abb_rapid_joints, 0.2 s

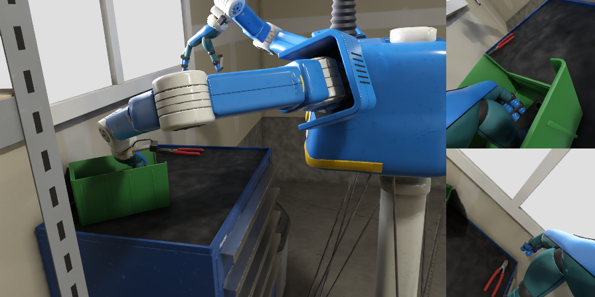R joints 86 61 -43 121 -103 104 -107, 498 -111 319, 0 0 -100, 100 0 0, 96, tips 15 -12 123, 21 106 124, 4 106 125. L joints 72 72 -83 95 113 -49 -44, 563 235 28, -4 13 -99, -32 94 14, 25, tips 16 -27 124, 22 -67 125, 4 -66 126. Torso joints 684. Camera -3 1090 461, 33 -89 -31, -94 -33 -7
T_ROB_R: MoveAbsJ [85.7,61.0,-43.0,120.9,-103.0,104.1,-107.2], vmax, fine, tool0;
T_ROB_R: g_MoveTo 96.0;
T_ROB_R: Set_thumb [15.0,-12.0,123.1];
T_ROB_R: Set_index [21.2,105.6,124.3];
T_ROB_R: Set_middle [4.0,106.3,125.3];
T_ROB_L: MoveAbsJ [72.2,72.3,-83.1,95.5,113.2,-49.3,-43.8], vmax, fine, tool0;
T_ROB_L: g_MoveTo 25.0;
T_ROB_L: Set_thumb [15.7,-26.5,124.1];
T_ROB_L: Set_index [21.8,-66.9,125.2];
T_ROB_L: Set_middle [4.4,-66.1,125.5];
Set_torso [684.3];

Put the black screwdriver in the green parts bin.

T_ROB_L: MoveAbsJ [72.3,72.3,-83.2,95.6,113.2,-49.3,-43.8], vmax, fine, tool0;
T_ROB_L: g_MoveTo 10.2;
T_ROB_L: Set_thumb [19.7,-53.5,115.1];
T_ROB_L: Set_index [19.8,-47.9,119.2];
T_ROB_L: Set_middle [4.4,-55.1,121.5];
